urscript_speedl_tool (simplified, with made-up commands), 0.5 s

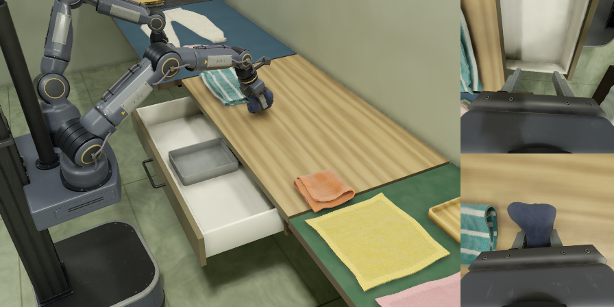R 86 844 1488, 35 92 20, 53 -1 -85, 36. L -292 793 1638, 1 100 -4, -91 -1 -41, 64. Base. Camera 1032, -2 59 81, 100 4 0

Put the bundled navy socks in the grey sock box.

right: speedl(in_tool([-0.164, -0.003, -0.112, 0.34, -0.12, -1.06]), a=5)
right: rq_move(173)
left: speedl(in_tool([-0.066, -0.102, 0.016, 0.00, -0.05, 0.02]), a=5)
left: rq_move(107)
set_base([0.000, 0.000, 0.000])
